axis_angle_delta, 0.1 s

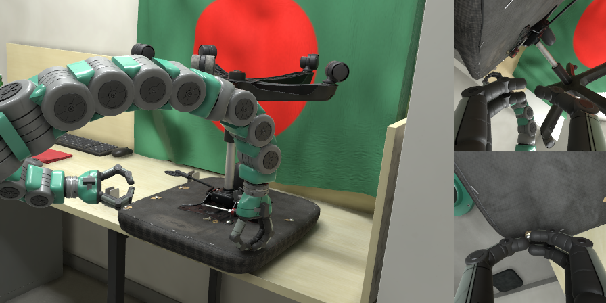R 650 -591 68, 0 0 -100, 85 -52 0, 0, tips 0 -10 128, 12 7 130, -12 4 129. L 680 -235 152, 58 -82 1, 58 42 70, 11, tips 0 15 130, 12 -13 131, -12 -14 131. Camera -406 -931 591, 90 36 -25, 39 -92 7

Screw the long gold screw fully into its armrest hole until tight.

right position: -0.4 0.1 -0.2; rotation: -0.01 0.01 -1.00 30.5; thumb: 0.0 0.0 0.0; index: 0.0 -0.3 0.0; middle: 0.0 0.0 0.0
left position: 0.0 0.0 0.0; gripper: 1.1; thumb: 0.0 0.0 0.0; index: 0.0 0.0 0.0; middle: 0.0 0.0 0.0
